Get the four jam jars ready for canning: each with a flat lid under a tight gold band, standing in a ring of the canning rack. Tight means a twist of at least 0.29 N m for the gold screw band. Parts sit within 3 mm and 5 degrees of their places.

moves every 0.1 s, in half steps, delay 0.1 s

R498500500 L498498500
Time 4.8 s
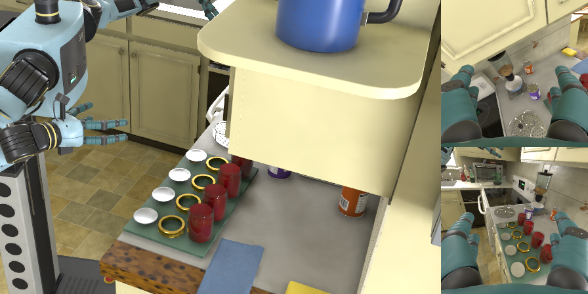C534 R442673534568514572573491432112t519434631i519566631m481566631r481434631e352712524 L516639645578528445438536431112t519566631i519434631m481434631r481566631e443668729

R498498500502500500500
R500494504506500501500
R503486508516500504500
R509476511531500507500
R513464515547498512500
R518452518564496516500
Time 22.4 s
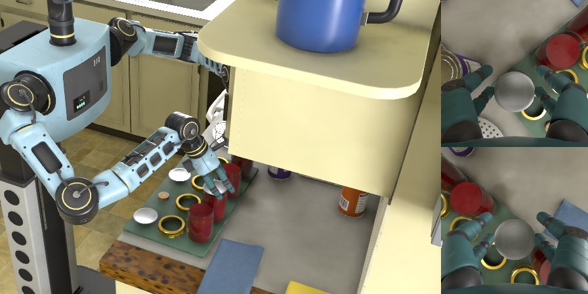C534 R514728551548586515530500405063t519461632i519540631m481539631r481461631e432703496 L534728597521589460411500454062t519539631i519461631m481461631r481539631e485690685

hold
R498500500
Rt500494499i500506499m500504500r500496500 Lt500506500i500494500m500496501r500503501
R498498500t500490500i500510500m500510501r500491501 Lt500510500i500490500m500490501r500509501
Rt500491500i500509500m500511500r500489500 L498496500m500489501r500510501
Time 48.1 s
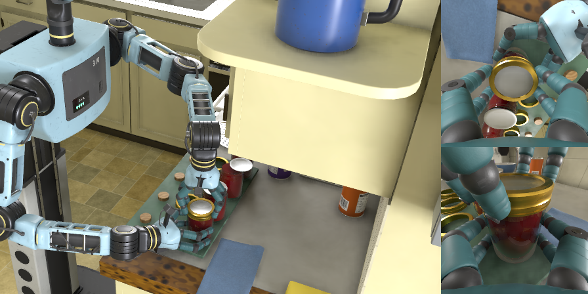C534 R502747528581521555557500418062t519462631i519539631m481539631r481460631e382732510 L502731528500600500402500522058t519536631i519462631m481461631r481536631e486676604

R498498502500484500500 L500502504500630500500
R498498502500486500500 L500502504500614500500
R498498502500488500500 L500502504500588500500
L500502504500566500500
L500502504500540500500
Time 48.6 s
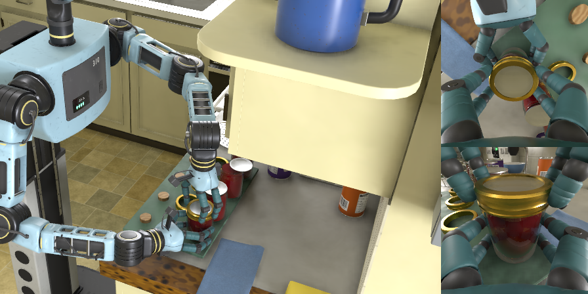C534 R502747528575521563564500424062t519462631i519539631m481539631r481460631e385732508 L502731529500600500453500588058t519536631i519462631m481461631r481536631e486675604

hold
hold
hold
hold
Rt500513498i500481497m500483498r500519497 L500500504
Rt500504500i500494500m500494500r500507500
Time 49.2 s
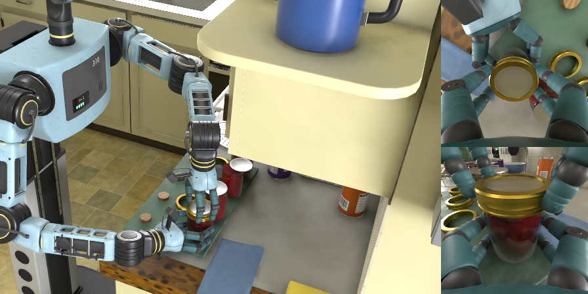C534 R502747528575521563564500423061t519462631i519539631m481539631r481460631e385732508 L502731529500600500467500594058t519536630i519462631m481461631r481537631e486675604

Rt500499500i500501500m500501500r500499500 L500498504
R494496501t500497500i500503500m500503500r500497500 L500494504
R481494488t500495500i500504500m500504500r500495500 L500472502500500500500
R463490473t500486500i500512500m500512500r500486500 L498444502500494500500
R442486459t500488500i500512500m500511500r500489500 L496410502500488500500
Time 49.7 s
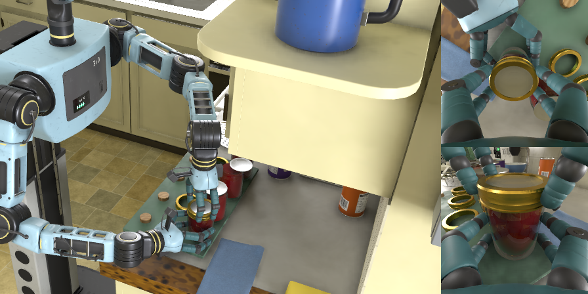C534 R501747527574521564565500424071t519457631i519544631m481543631r481456632e385731508 L502730529500600500468500595058t519536631i519462631m481461631r481536631e487675604

R425482453500502500500t500493500i500508500m500507500r500494499e438480478 L495388507500484500500
R415478468498510500500t500499500i500502500 L499376514500476500500
R413476490498520502500 L507378529498466500500e509456515
R417474520498528502500 L524404564500448500500e531472551
R427476541498534500500 L542436603500428500500
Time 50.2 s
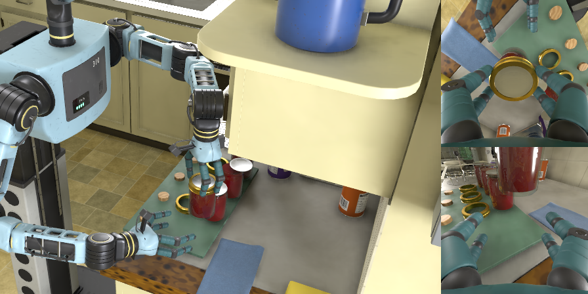C534 R486744520578522559560500420089t519447631i519553631m481552631r481448631e371728505 L503708530500600500453500589058t519536631i519462631m481461631r481536631e487665605

R437476552500534498500 L554466632500414500500e563490617
R445478553502532498500 L562484647500406500500e559492635
R456480542502526496500 L562494651500404500500e547494640
R467484531502520496500 L560498651500402502500e535502637
R480490518 L558498651502402502500
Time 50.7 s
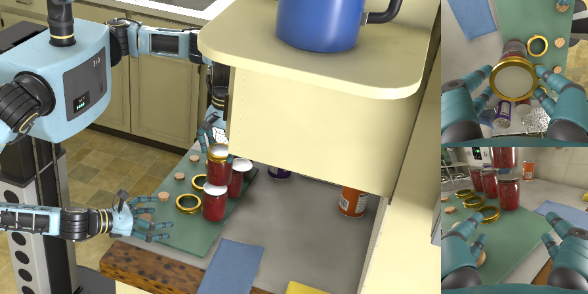C534 R475740528589522541542500409089t519448631i519552631m481552631r481448631e351723515 L514702556501600499412501548058t519536631i519462631m481461631r481536631e498663627

R489494511502506498500 L560500651502402502500
L560500651502402502500
L562498651502402502500t500486498i501526495m501526495r501474494
L560498651500402500500
L560496651500404500500
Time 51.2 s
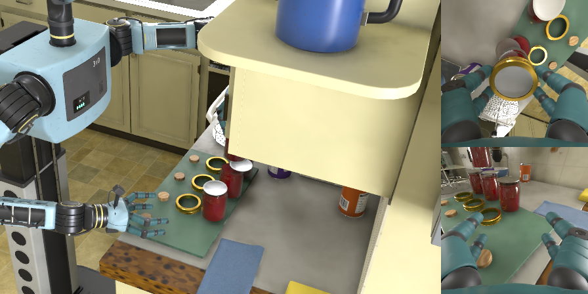C534 R473739530590521537538500408089t519448631i519552631m481552631r481448631e347721518 L526703585500600500402500482058t519536631i519462631m481461631r481536631e501665653

R498500500 L560498651502404500500
L560498649502404502500
L560498649502402502500
L560498649502402500500
L560496649502402500500
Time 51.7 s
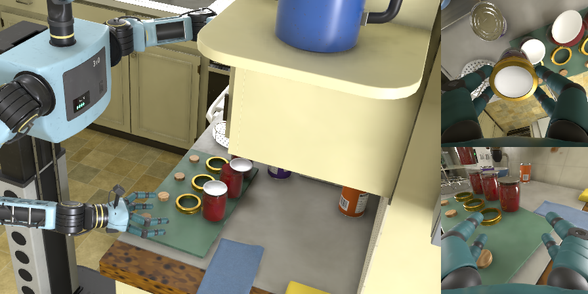C534 R473739530590521537538500408089t519448631i519552631m481552631r481448631e347721518 L539703615500600499434499425058t519536631i519462631m481461631r481536631e496666674

L558496649502404500500
L556496645502404500500
L549496642502406498500i501526495m501526495r501474494
L537496635502410498500i501526495m501526495r501474494
L522496627502416498500i501526495m501526495r501474494
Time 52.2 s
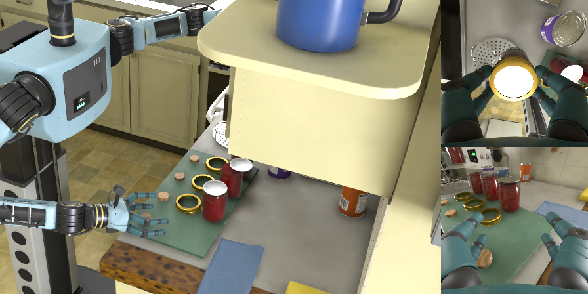C534 R473739530590521537538500408089t519448631i519552631m481552631r481448631e347721518 L550703644499600500494500400058t519536631i519462631m481461631r481536631e489667685

L505502616502424500500i501526495m501526495r501474494
L494510603502432500500i501526495m501526495r501474494
L489532579502448500500i501526495m501526495r501474494
L491550553500464498500i501526495m501526495r501474494
L493558529500480500500i501526495m501526495r501474494
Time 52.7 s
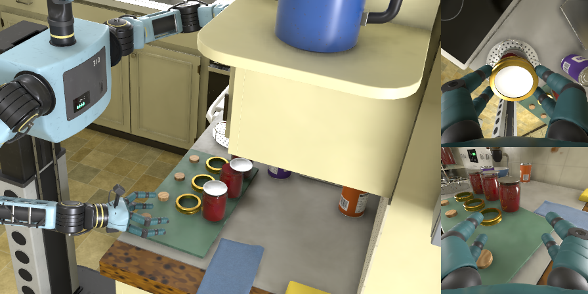C534 R473739530590521537538500408089t519448631i519552631m481552631r481448631e347721518 L551706665500600500541500409058t519536631i519462631m481461631r481536631e483668693

L495552513i501526495m501526495r501474494
L496534502i501526495m501526495r501474494
Li502526495m502526495r501474494
L496502498i502526495m502526495r502474494
Li502526495m502526495r502474494
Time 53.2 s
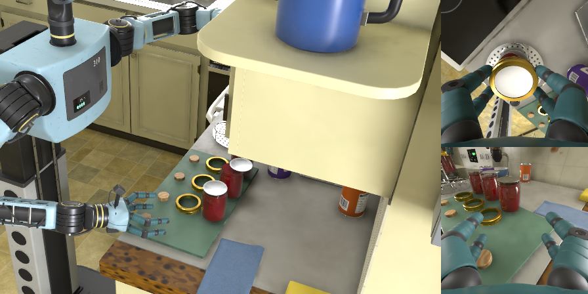C534 R473739530590521537538500408089t519448631i519552631m481552631r481448631e347721518 L551715668500600500546500411058t519536631i519462631m481461631r481536631e480670695

Li502526495m502526495r502474494
Li502526495m502526495r502474494
Li502526495m502526495r502474494
Li502526495m502526495r502474494
R496498496 L493494495i502526495m502526495r502474494
L493492495i502526495m502526495r502474494
Li502526495m502526495r502474494
R496500498 Li502526495m502526495r502474494
R496500498 Li502526495m502526495r502474494
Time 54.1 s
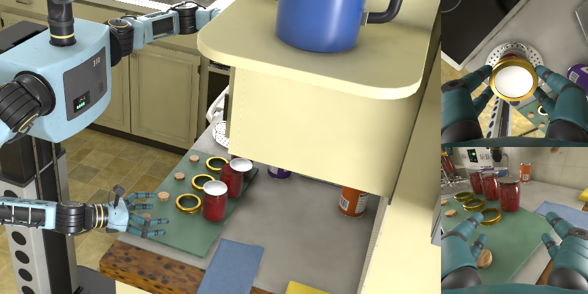C534 R473739530590521537538500408089t519448631i519552631m481552631r481448631e347721518 L551715668500600500546500411058t519536631i519462631m481461631r481536631e480670696

Li502526495m502526495r502474494
Li502526495m502526495r502474494
L498500498i502526495m502526495r502474494
L498514496i502526495m502526495r502474494
L500528496i502526495m502526495r502474494
L498538496i502526495m502526495r502474494e502504500
L498542498i502526495m502526495r502474494e498502502
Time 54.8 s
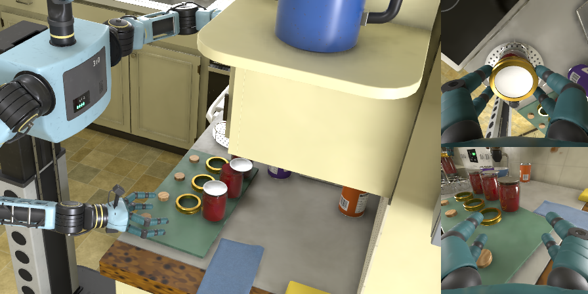C534 R473739530590521537538500408089t519448631i519552631m481552631r481448631e347721518 L551717667500600500546500411058t519536631i519462631m481461631r481536631e480671695

L496544498i502526495m502526495r502474494
L496546498i502526495m502526495r502474494
L496544498i502526495m502526495r502474494
L496540498i502526495m502526495r502474494
L498530498i502526495m502526495r502474494
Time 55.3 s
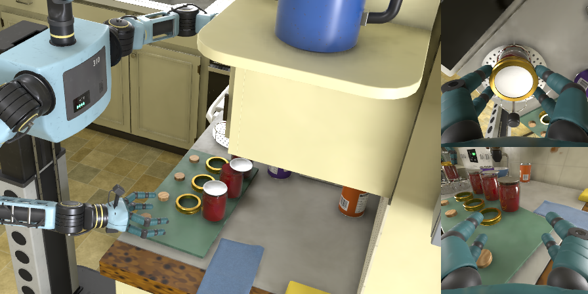C534 R473739530590521537538500408089t519448631i519552631m481552631r481448631e347721518 L551727667499600500546500411058t519536631i519462631m481461631r481536631e480672696

L498520498i502526495m502526495r502474494
Li502526495m502526495r502474494
Li502526495m502526495r502474494
Li502526495m502526495r502474494
Li502526495m502526495r502474494
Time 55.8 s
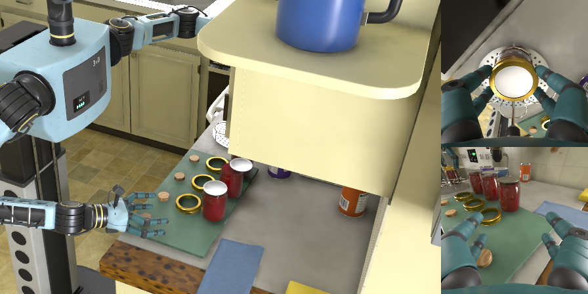C534 R473739530590521537538500408089t519448631i519552631m481552631r481448631e347721518 L551732667500600500546500411058t519536631i519462631m481461631r481536631e480673695

Li502526495m502526495r502474494
L496502500t499487499i502523496m502524496r502476495
L496500500t499494500i501511499m501511499r501489499
Lt500501500i500499500m500499500r500501500
Lt500502500i500497500m500497500r500502500
Lt500504500i500496500m500496500r500504500
Lt500510500i500491500m500491500r500510500
Lt500511500r500510500
Lt500506500i500496500m500496500r500506500
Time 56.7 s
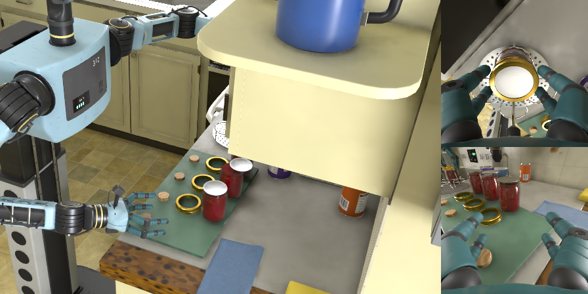C534 R473739530590521537538500408089t519448631i519552631m481552631r481448631e347721518 L551732667500600500546500411069t519542631i519457631m481456631r481542631e480673696

L498496498t500501500
L498488498m500501500
L498464498
L498432498
L495398494502500498500
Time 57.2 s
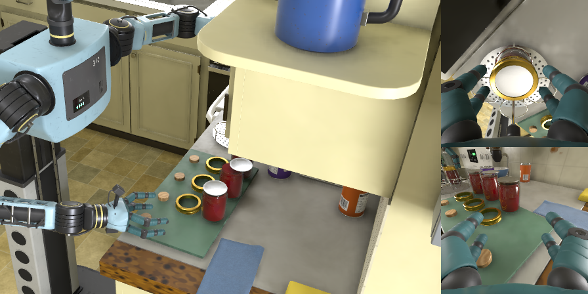C534 R473739530590521537538500408089t519448631i519552631m481552631r481448631e347721518 L551730667500600500546500411079t519548631i519453631m481452631r481548631e480673696

L492384479502502496500
L484390441505504489500
L479414402506508483500
L471444364508510475500
L467470342509512471500
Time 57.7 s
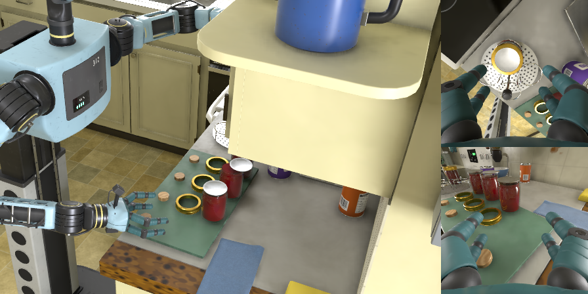C534 R473739530590521537538500408089t519448631i519552631m481552631r481448631e347721518 L550711660505600501545499411079t519548631i519453631m481453631r481548631e481669695

L462484333509512469500e538492454
L462492329511514469500
L462494329511514471500
L462494329511514471500
L462494329511512471500
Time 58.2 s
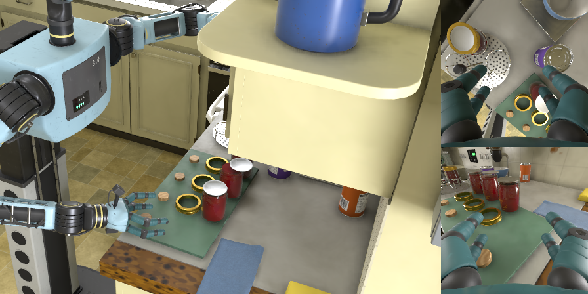C534 R473739530590521537538500408089t519448631i519552631m481552631r481448631e347721518 L544707628526596508537498407079t519548631i519453631m481453631r481548631e489668686

L462500331511512471500
L461510339510510475500
L460526353508510479500
L458542373505506486500
L460552393
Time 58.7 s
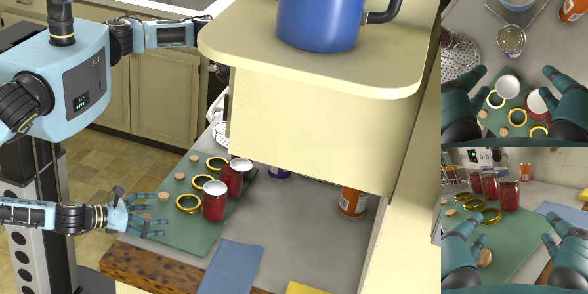C534 R473739529590521537538500408089t519448631i519552631m481552631r481448631e347721518 L538708595543589514529500404079t519548631i519453631m481453631r481548631e499668662

L467550421500502496500
L475538444
L485524469
hold
hold
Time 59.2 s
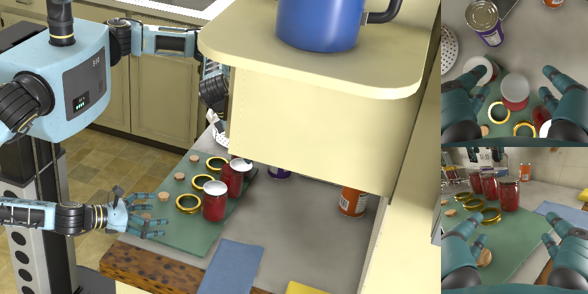C534 R473739529590521537538500408089t519448631i519552631m481552631r481448631e347721519 L532716579546587514528501404079t519548631i519453631m481453631r481548631e501671647

hold
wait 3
L498500504
L501500506
hold
hold
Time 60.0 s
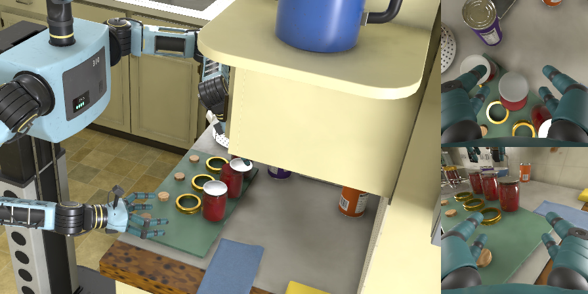C534 R473739529590521537538500408089t519448631i519552631m481552631r481448631e347721519 L532717578547587514528500404079t519548631i519453631m481453631r481548631e501672647

hold
L498502502
L498514502
L498530502
L500544502
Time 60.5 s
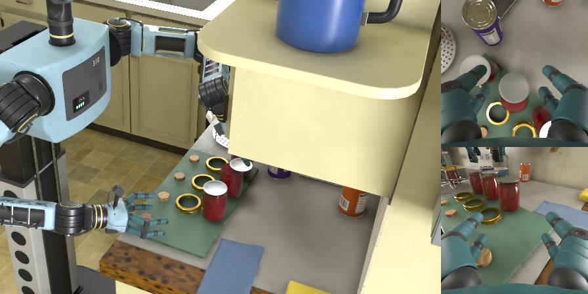C534 R473739529590521537538500408089t519448631i519552631m481552631r481448631e347721518 L532718579547587514528500404079t519548631i519453631m481453631r481548631e501672647

L500548502
L500544502
L498534502
L498522502
hold
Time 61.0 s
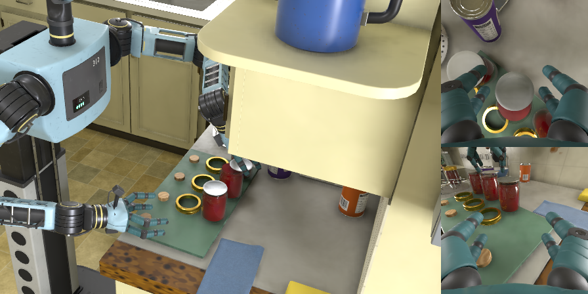C534 R473739529590521537538500408089t519448631i519552631m481552631r481448631e347721518 L533727579546587514528500404079t519548631i519453631m481453631r481548631e501675647

hold
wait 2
Lt500495500i500504500m500504500r500495500
hold
Lt500495500i500504500m500504500r500495500
Lt500495500i500504500m500504500r500495500
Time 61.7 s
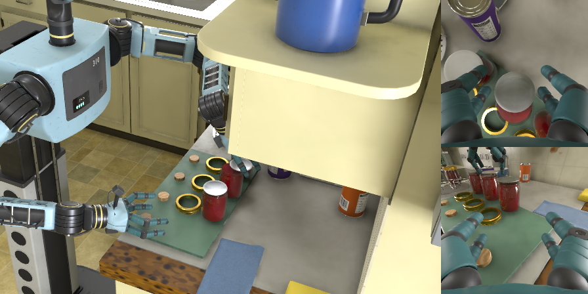C534 R473739529590521537538500408089t519448631i519552631m481552631r481448631e347721518 L533728579547587514528500404073t519544631i519455631m481455631r481545631e501676647

Li500504500m500504500r500496500
Lt500499500i500501500m500501500r500498500
Lt500499500i500502500m500502500r500498500
Li500502500m500502500
Lt500499500r500498500
Lt500498500
Lt499500500r500499500
Lm500502500
Lt500501500
hold
L496498500m500502500
L490492499
